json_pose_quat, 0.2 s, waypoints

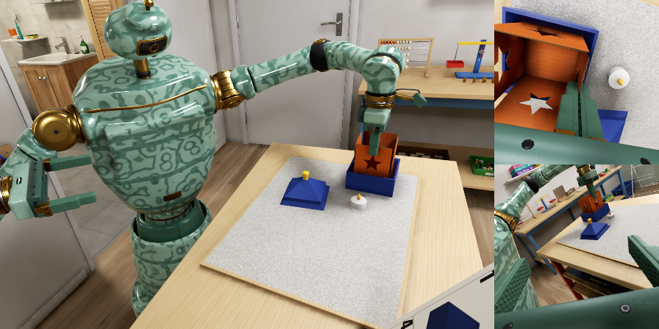R 426 -198 224, 6 100 -7, 98 -7 -20, 110. L 547 456 132, 0 0 -100, 56 -83 0, 0. Base. Camera 1069 -153 533, -79 37 -49, 47 88 -8
{"right": {"position": [0.426, -0.198, 0.224], "rotation": [0.516, -0.581, -0.445, -0.445], "gripper": 0.110}, "left": {"position": [0.547, 0.456, 0.132], "rotation": [0.002, 0.956, 0.293, 0.001], "gripper": 0.000}, "base": [0.000, 0.000, 0.000]}

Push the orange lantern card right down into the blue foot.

{"right": {"position": [0.426, -0.198, 0.225]}, "left": {"position": [0.546, 0.457, 0.128], "rotation": [0.003, 0.956, 0.293, 0.000]}}
